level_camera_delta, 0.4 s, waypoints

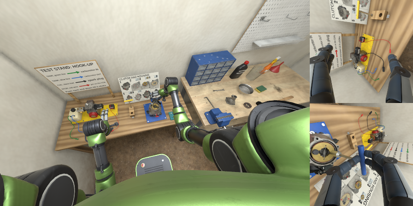R -22 732 502, -80 59 -5, -59 -80 -4, 7, tips 0 -10 144, 12 13 146, -12 14 147. L -327 686 284, -21 64 74, 18 76 -62, 126, tips 0 75 145, 12 -74 147, -12 -74 147. Base. Head -12 58. Camera 1834, 0 85 53, 100 0 0

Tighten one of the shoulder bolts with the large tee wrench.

R487502503500619500493t500524486i500479490m500475488 L499500501 B500500500
